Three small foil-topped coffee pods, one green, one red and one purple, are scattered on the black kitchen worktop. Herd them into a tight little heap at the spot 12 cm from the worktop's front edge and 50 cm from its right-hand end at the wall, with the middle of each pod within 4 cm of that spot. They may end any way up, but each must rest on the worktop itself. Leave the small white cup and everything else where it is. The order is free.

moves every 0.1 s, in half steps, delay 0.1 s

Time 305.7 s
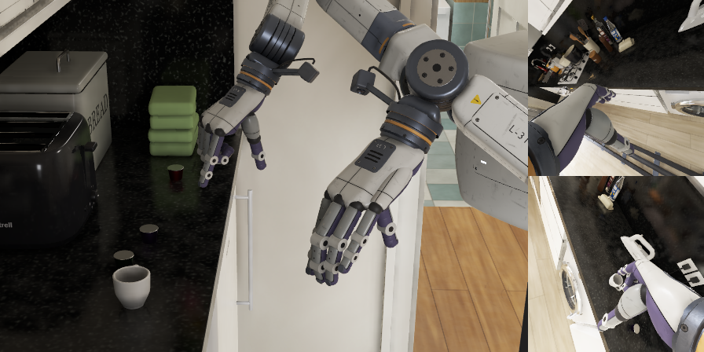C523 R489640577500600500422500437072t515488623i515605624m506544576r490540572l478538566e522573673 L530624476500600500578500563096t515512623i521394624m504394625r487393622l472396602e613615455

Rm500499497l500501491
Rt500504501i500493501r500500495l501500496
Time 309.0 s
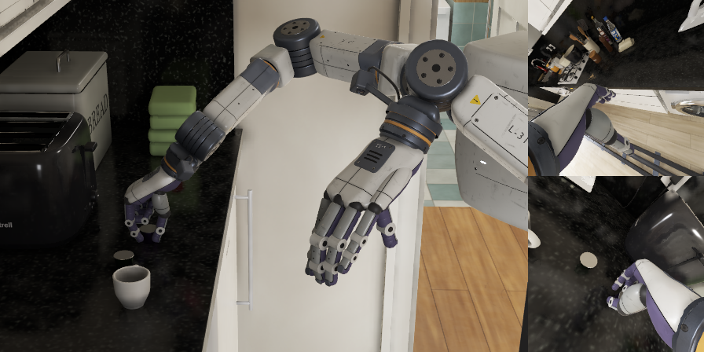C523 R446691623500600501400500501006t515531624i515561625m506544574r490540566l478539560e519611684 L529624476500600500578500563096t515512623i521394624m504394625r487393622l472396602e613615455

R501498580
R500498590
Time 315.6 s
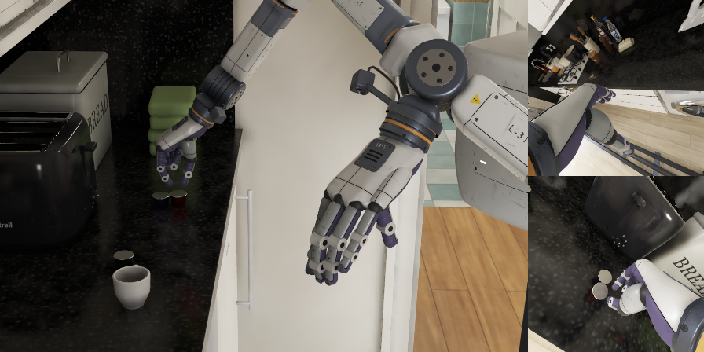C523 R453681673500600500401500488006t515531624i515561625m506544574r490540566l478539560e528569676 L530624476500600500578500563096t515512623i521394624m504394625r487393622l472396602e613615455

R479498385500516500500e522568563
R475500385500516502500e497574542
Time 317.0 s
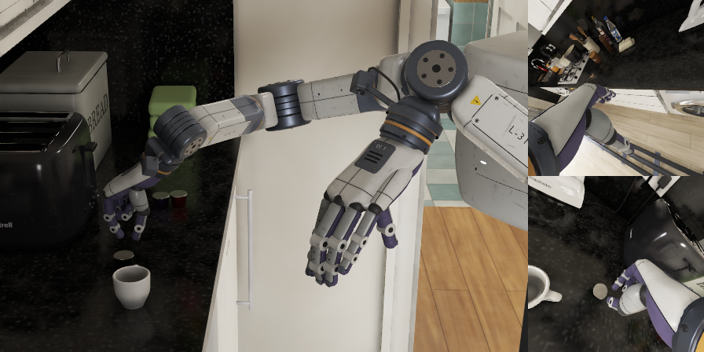C523 R439681603501600500403500522006t515531624i515561625m506544574r490540566l478539560e510642666 L530624476500600500578500563096t515512623i521394624m504394625r487393622l472396602e613615455

R500500500
hold
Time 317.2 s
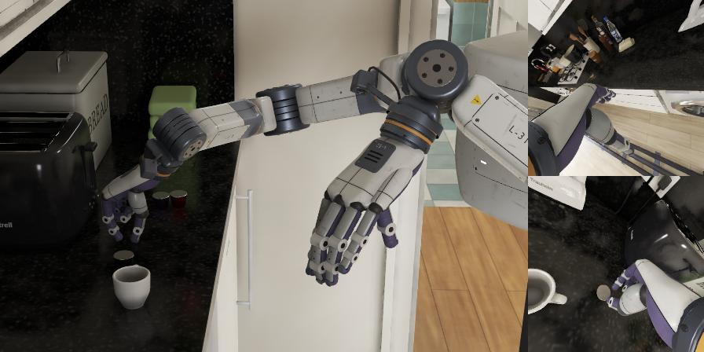C523 R439681603500600500403500523006t515531624i515561625m506544574r490540566l478539560e510643666 L530624476500600500578500563096t515512623i521394624m504394625r487393622l472396602e613615455

hold
R497502488
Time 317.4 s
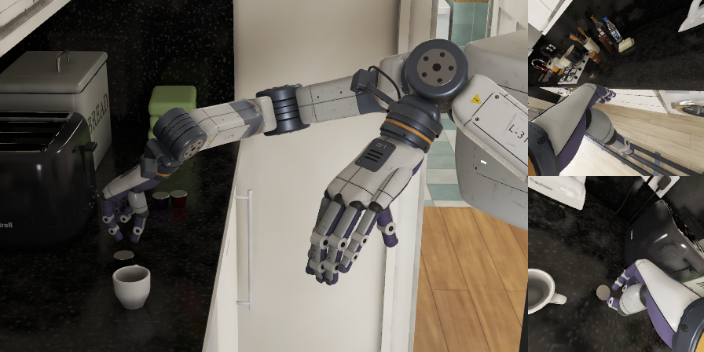C523 R439681603500600500403500523006t515531624i515561625m506544574r490540566l478539560e510642666 L530624476500600500578500563096t515512623i521394624m504394625r487393622l472396602e613615455

R492504474
R487512455
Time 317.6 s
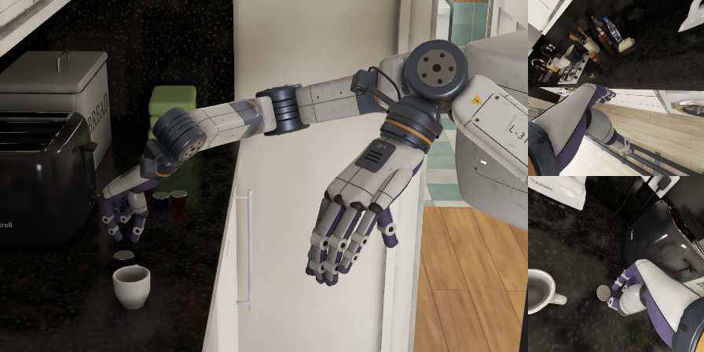C523 R439681601500600500403500523006t515531624i515561625m506544574r490540566l478539560e509644664 L530624476500600500578500563096t515512623i521394624m504394625r487393622l472396602e613615455

R484522445
R489540459
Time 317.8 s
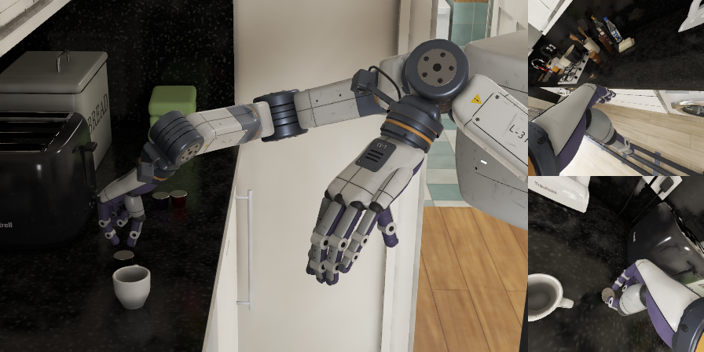C523 R438682596500600500403500523006t515531624i515561625m506544574r490540566l478539560e507647658 L530624476500600500578500563096t515512623i521394624m504394625r487393622l472396602e613615455

R497552484
R505544516
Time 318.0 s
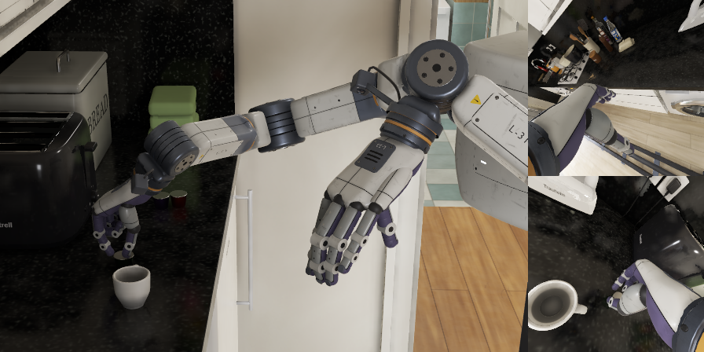C523 R437686592500600500403500523006t515531624i515561625m506544574r490540566l478539560e507649656 L529624476500600500578500563096t515512623i521394624m504394625r487393622l472396602e613615455

R509522540
R514506557
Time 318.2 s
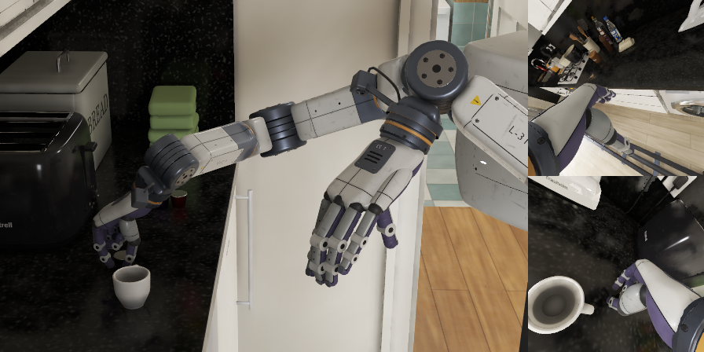C523 R437691595500600500403500523006t515531624i515561625m506544574r490540566l478539560e509649660 L529624476500600500578500563096t515512623i521394624m504394625r487393622l472396602e613615455

R516502565
R519500577e528456568
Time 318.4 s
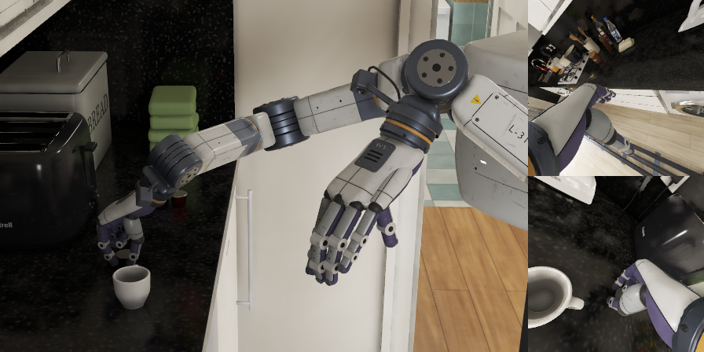C523 R439691603500600500403500523006t515531624i515561625m506544574r490540566l478539560e511645666 L530624476500600500578500563096t515512623i521394624m504394625r487393622l472396602e613615455

R522498585
R524500591
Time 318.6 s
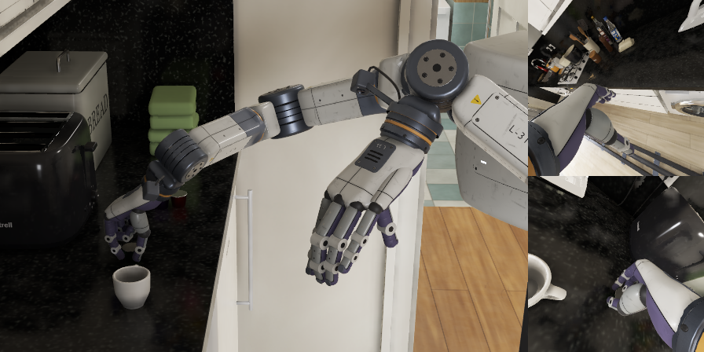C523 R440691609500600500403500523006t515531624i515561625m506544574r490540566l478539560e514640674 L530624476500600500578500563096t515512623i521394624m504394625r487393622l472396602e613615455

R522498593
R522498591
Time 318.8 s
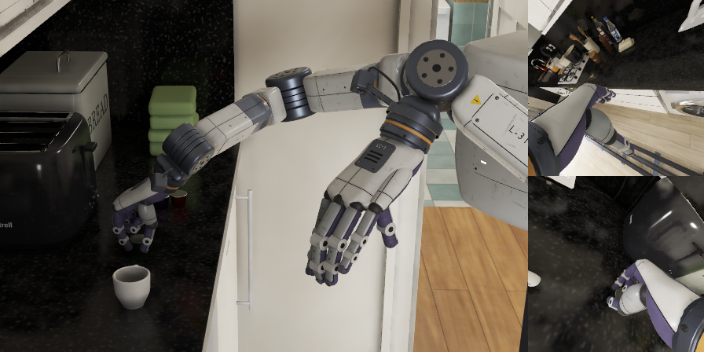C523 R443691618500600500403500523006t515531624i515561625m506544574r490540566l478539560e517628681 L530624476500600500578500563096t515512623i521394624m504394625r487393622l472396602e613615455

R522498587
R524500585
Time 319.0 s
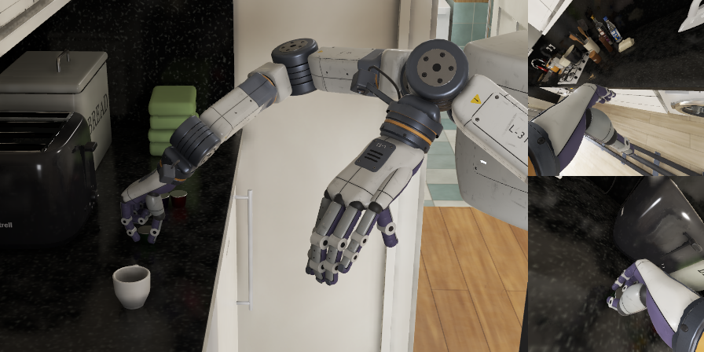C523 R445691627500600500403500523006t515531624i515561625m506544574r490540566l478539560e519613684 L530624476500600500578500563096t515512623i521394624m504394625r487393622l472396602e613615455

R522500589
R522498591
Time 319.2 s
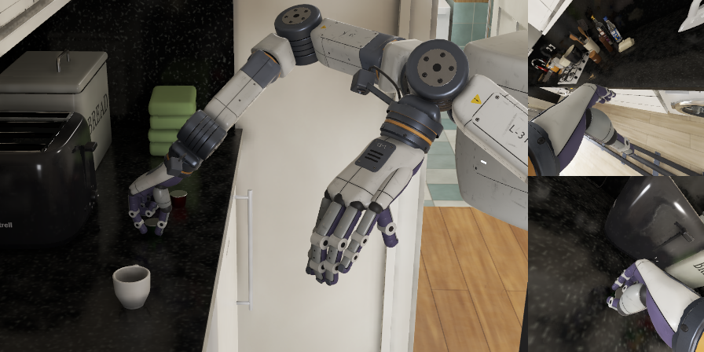C523 R447691636500600500403500523006t515531624i515561625m506544574r490540566l478539560e520599684 L530624476500600500578500563096t515512623i521394624m504394625r487393622l472396602e613615455

R522498589
R519498577
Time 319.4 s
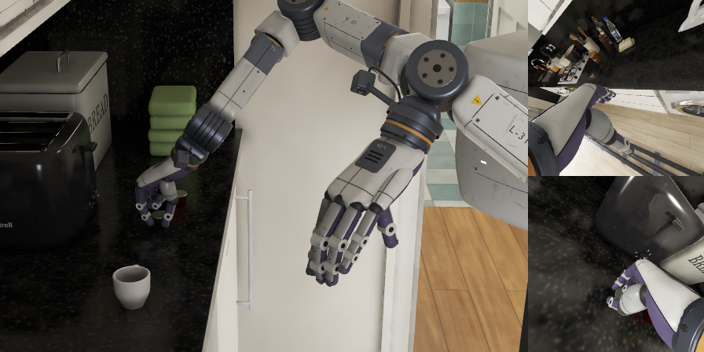C523 R449691645500600500403500523006t515531624i515561625m506544574r490540566l478539560e523590683 L530624476500600500578500563096t515512623i521394624m504394625r487393622l472396602e613615455

R516500559
R511500541
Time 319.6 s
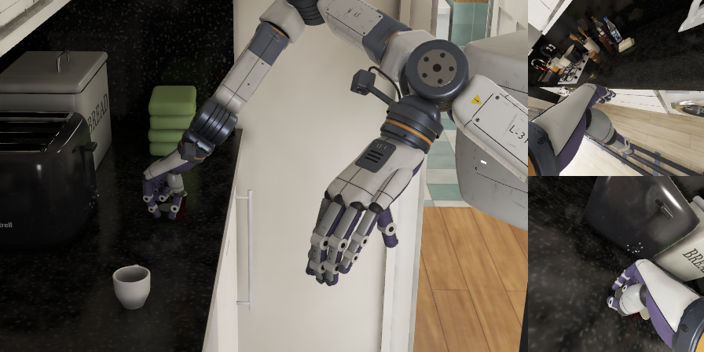C523 R451691652500600500403500523006t515531624i515561625m506544574r490540566l478539560e525585683 L530624476500600500578500563096t515512623i521394624m504394625r487393622l472396602e613615455

R506500528
R503500514
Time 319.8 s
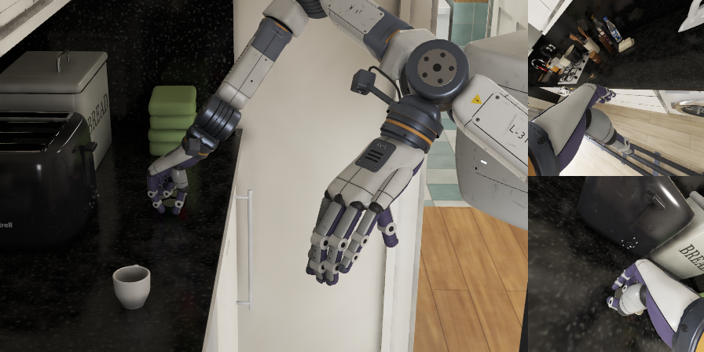C523 R452691656500600500403500523006t515531624i515561625m506544574r490540566l478539560e526584683 L530624476500600500578500563096t515512623i521394624m504394625r487393622l472396602e613615455

hold
R500500500
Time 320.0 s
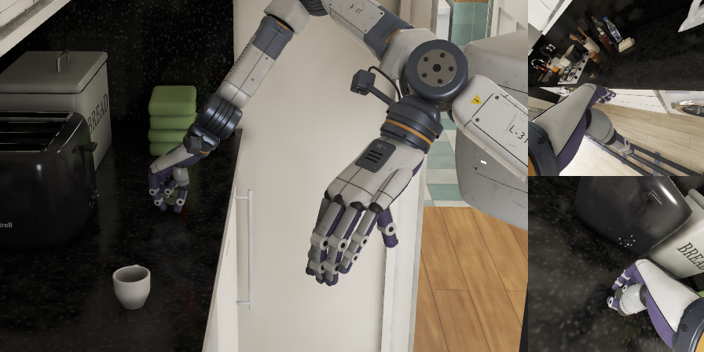C523 R452691657500600500403500523006t515531624i515561625m506544574r490540566l478539560e526584683 L530624476500600500578500563096t515512623i521394624m504394625r487393622l472396602e613615455

hold
hold
R497490492
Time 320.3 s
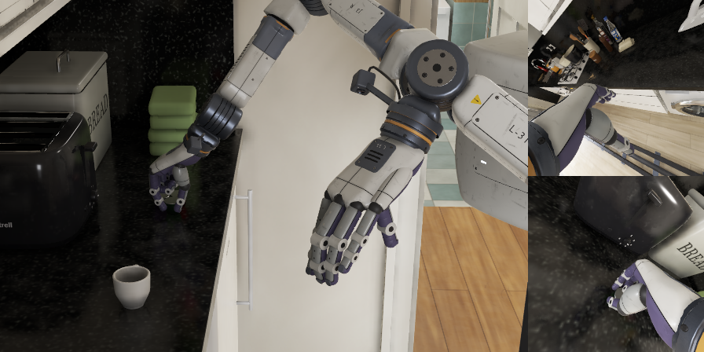C523 R452691657500600500403500523006t515531624i515561625m506544574r490540566l478539560e526584683 L530624476500600500578500563096t515512623i521394624m504394625r487393622l472396602e613615455

R499478482500502498500t500494500i499507500
R508456475t500482500i499519500
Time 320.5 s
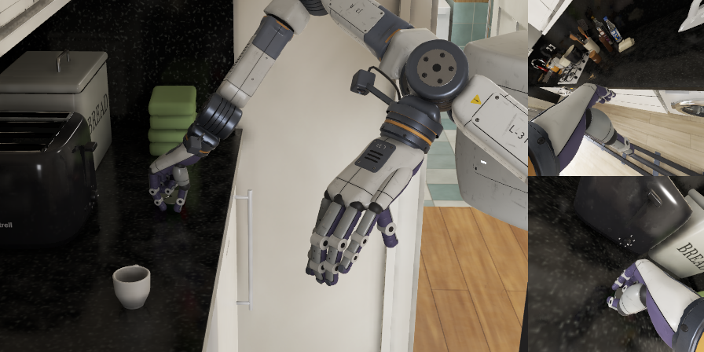C523 R452689656500600500403500524008t515530624i515563625m506544574r490540566l478539560e526582682 L530624476500600500578500563096t515512623i521394624m504394625r487393622l472396602e613615455

R522438474t500472500i499529500
R543422477t501469500i500531500
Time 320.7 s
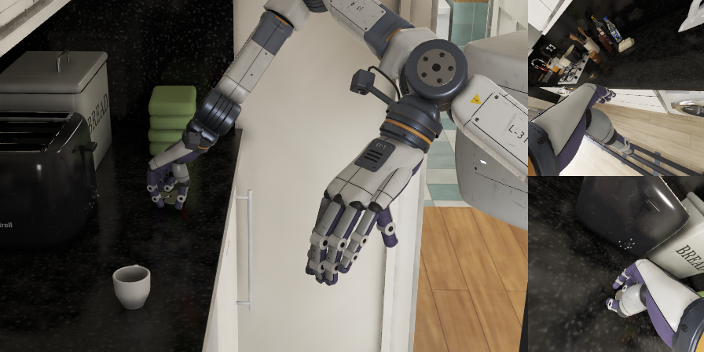C523 R453685654501600500403501524024t515520625i515574626m506544574r490540566l478539560e528577681 L529624476500600500578500563096t515512623i521394624m504394625r487393622l472396602e613615455

R561414482t501476499i501523499
R569410487t500484498i501514498
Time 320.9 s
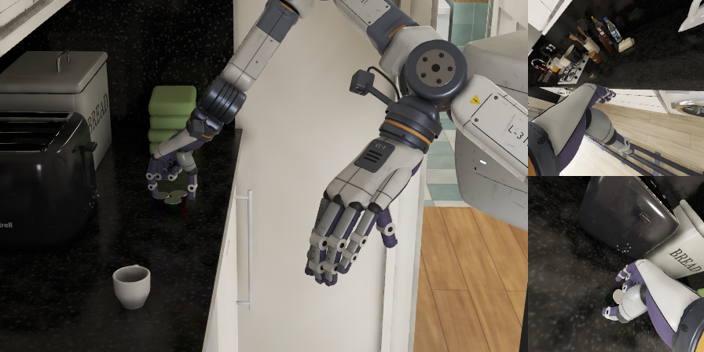C523 R458677652500600500403500524056t515499625i514597626m506544574r490540566l478539560e533569679 L529624476500600500578500563096t515512623i521394624m504394625r487393622l472396602e613615455

R569410487
R563420488e584438491
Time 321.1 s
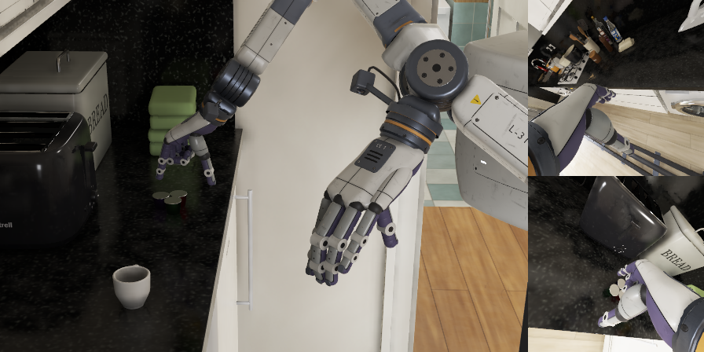C523 R465667650500600500403500524069t515490624i515604624m506544574r490540566l478539560e541559677 L530624476500600500578500563096t515512623i521394624m504394625r487393622l472396602e613615455

R553432489e581468511
R540450493e568490522
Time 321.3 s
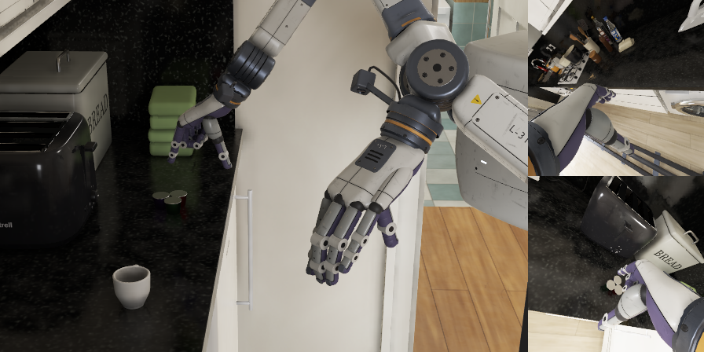C523 R471660649500600500403500524071t515488623i515604624m506544574r490540566l478539560e549556678 L530624476500600500578500563096t515512623i521394624m504394625r487393622l472396602e613615455

R526466498e547500519
R512484499e525504512
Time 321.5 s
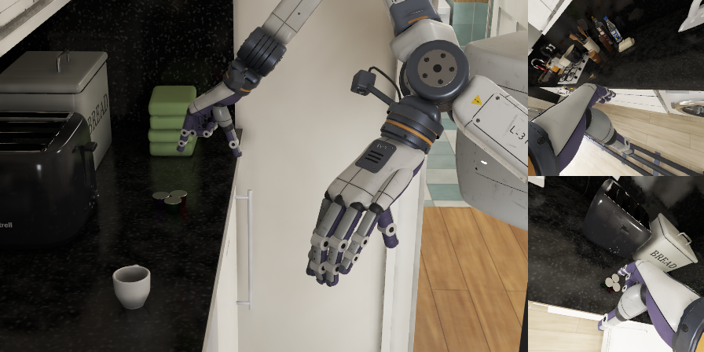C523 R475655649500600500403500524071t515488623i515604624m506544574r490540566l478539560e555556680 L530624476500600500578500563096t515512623i521394624m504394625r487393622l472396602e613615455

R504496498
R500500498
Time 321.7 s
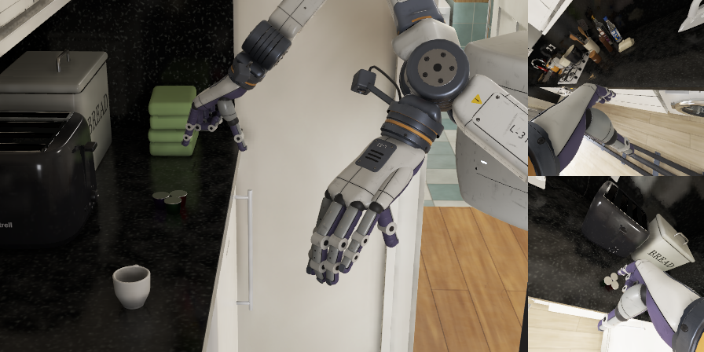C523 R476653649501600500403500524071t515488623i515604624m506544574r490540566l478539560e556556680 L530624476500600500578500563096t515512623i521394624m504394625r487393622l472396602e613615455

hold
hold
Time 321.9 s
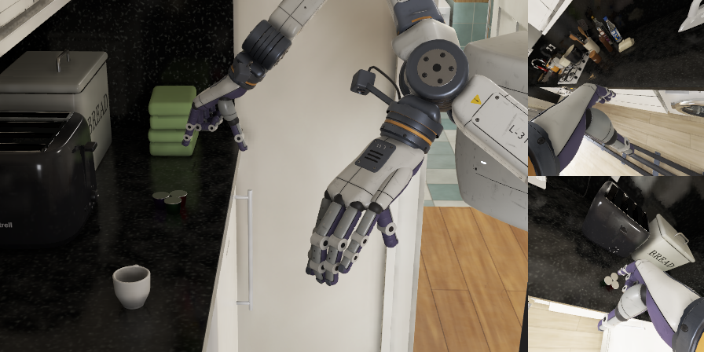C523 R476653648501600500403501524071t515488623i515604624m506544574r490540566l478539560e556556680 L530624476500600500578500563096t515512623i521394624m504394625r487393622l472396602e613615455

hold
hold
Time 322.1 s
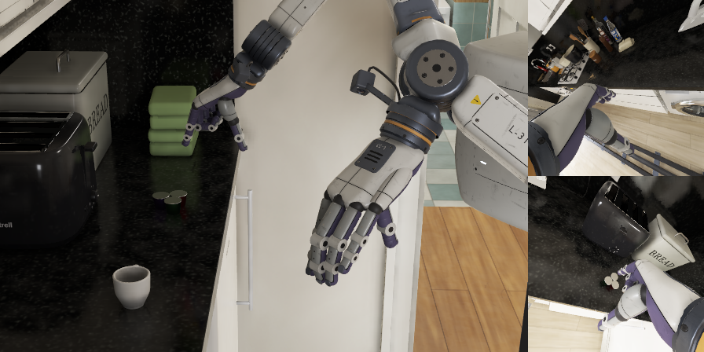C523 R476653648501600500403501524071t515488623i515604624m506544574r490540566l478539560e556556680 L530624476500600500578500563096t515512623i521394624m504394625r487393622l472396602e613615455

hold
hold
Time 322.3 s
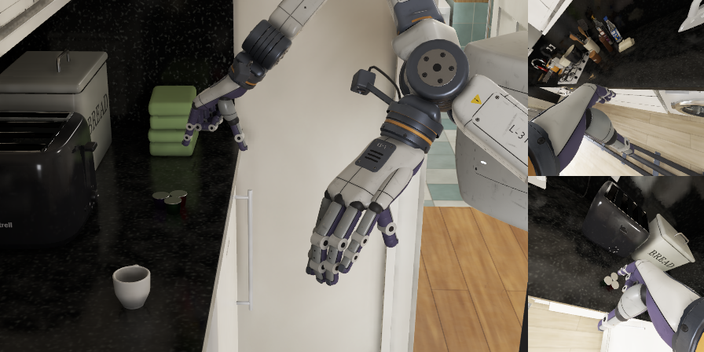C523 R476653648501600500403501524071t515488623i515604624m506544574r490540566l478539560e556556680 L530624476500600500578500563096t515512623i521394624m504394625r487393622l472396602e613615455

hold
hold
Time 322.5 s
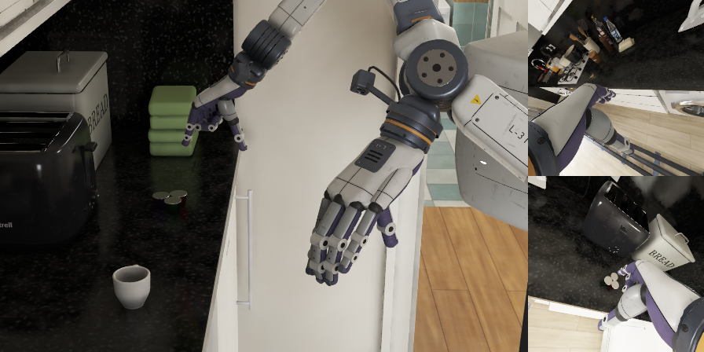C523 R476653648501600500403501524071t515488623i515604624m506544574r490540566l478539560e556556680 L530624476500600500578500563096t515512623i521394624m504394625r487393622l472396602e613615455

hold
hold
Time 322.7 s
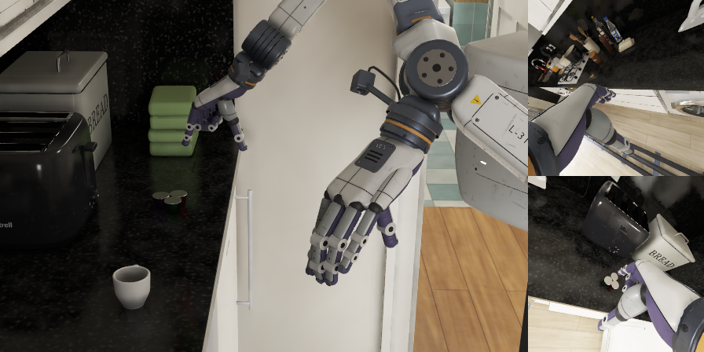C523 R476653648501600500403501524071t515488623i515604624m506544574r490540566l478539560e556556680 L530624476500600500578500563096t515512623i521394624m504394625r487393622l472396602e613615455

done
